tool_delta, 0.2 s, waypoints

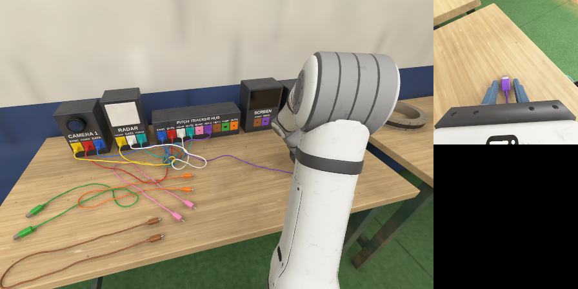R 345 508 498, 60 78 -16, -26 -1 -97, 33. Base. Head -12 38. Camera 530, 0 61 79, 100 0 0

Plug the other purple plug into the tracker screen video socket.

R494499507501500499500 B500500500 E504502
